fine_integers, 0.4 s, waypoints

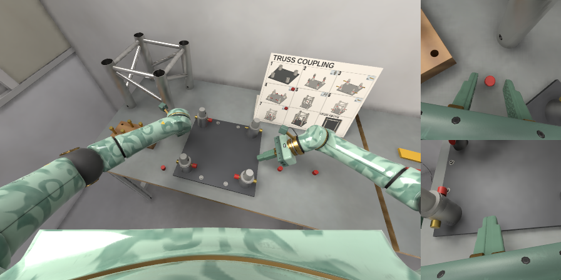R 413 -202 49, 1 73 -69, 98 -13 -13, 0. L 572 164 36, 50 27 -82, 50 -87 2, 42. Base. Head 0 57. Camera 118 0 635, 54 0 -84, 0 -100 0
41280,-20229,4888,-18703,-15575,-6782,0,57191,16382,3614,-27722,-7530,-8709,4178,0,0,0,15,9956

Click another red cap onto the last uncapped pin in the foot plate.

41271,-20240,4891,-18701,-15575,-6783,0,57716,16683,1780,-27733,-7524,-8730,4178,-15,-9,-1,20,9954
